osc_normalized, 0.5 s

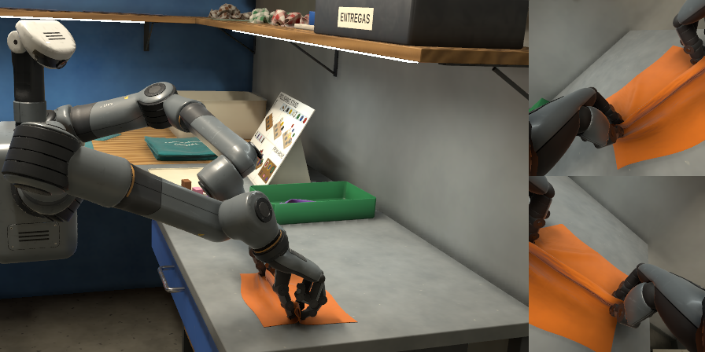R 487 -429 16, 0 0 -100, 100 -9 0, 0, tips 15 37 122, 24 49 125, 6 57 120, -13 42 57. L 499 -238 19, 0 -1 -100, -100 9 0, 0, tips 16 -41 122, 24 -54 126, 6 -62 121, -13 -42 57. Base. Camera 21 -1466 549, 34 91 -24, 94 -34 5

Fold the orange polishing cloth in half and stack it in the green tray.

[0.000, 0.019, 0.061, -0.001, -0.012, -0.001, 1.00, 0.000, 0.000, 0.000, -0.005, -0.006, -0.003, 0.000, -0.006, -0.001, 0.000, 0.000, 0.000, -0.002, -0.022, 0.049, 0.000, 0.000, 0.000, 1.00, 0.000, 0.000, 0.000, 0.000, 0.000, 0.000, 0.000, 0.000, 0.000, 0.000, 0.000, 0.000, 0.000, 0.000, 0.000]
